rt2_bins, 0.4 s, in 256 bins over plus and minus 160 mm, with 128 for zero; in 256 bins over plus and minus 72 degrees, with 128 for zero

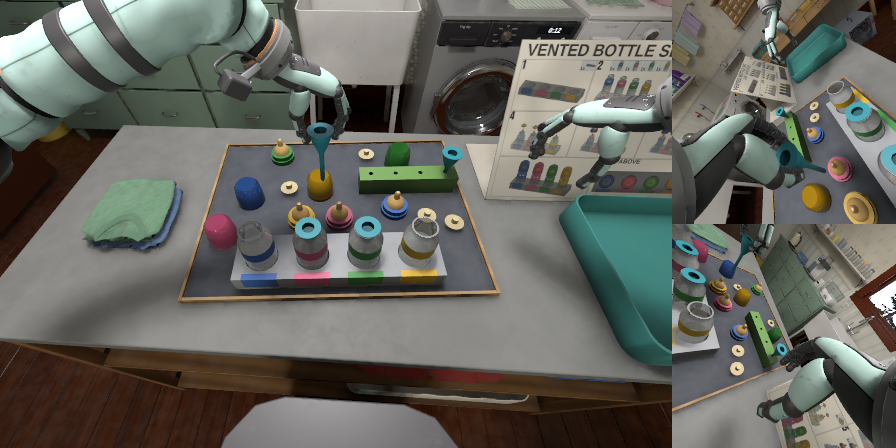R 470 -283 215, 0 0 -100, 82 57 0, 56, tips 13 5 104, 17 74 105, 3 74 106. L 510 50 226, 1 0 -100, -36 93 -1, 29, tips 12 -18 105, 18 -59 105, 4 -60 105. Base. Head 3 45. Camera 154 4 492, 59 4 -81, 6 -100 -1

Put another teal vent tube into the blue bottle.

0 128 128 128 128 128 128 77 128 128 128 128 128 128 128 128 128 77 175 139 128 128 110 167 128 128 128 127 128 128 128 128 128 128 128 128 128 128
